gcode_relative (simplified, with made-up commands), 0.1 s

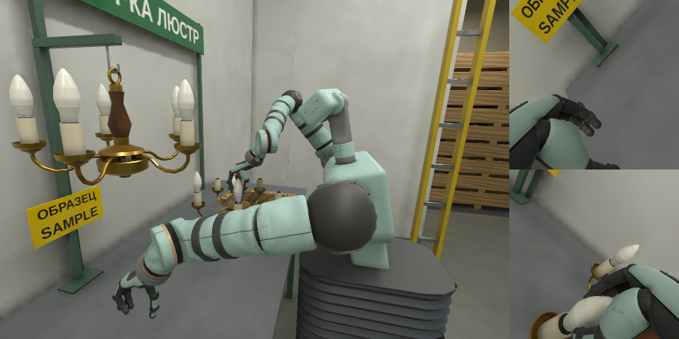R 432 44 214, 0 1 -100, 98 -21 -1, 29, tips 12 18 104, 20 60 105, 5 60 105. L 498 483 86, 0 -1 -100, -100 0 0, 45, tips 12 -10 104, 20 -68 105, 6 -68 105. Base. Camera 162 852 498, 25 -94 -24, -97 -26 2

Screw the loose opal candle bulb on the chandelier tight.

T1 G91 G1 X0.1 Y0.3 Z0.8 A-0.1 B-0.1 C-2.0 S30.5
T1 M100 (thumb) -0.4 -1.5 0.1
T1 M100 (index) 0.2 1.2 0.1
T2 G91 G1 X-0.1 Y0.5 Z-0.2 A0.0 B0.0 C0.0 S45.3
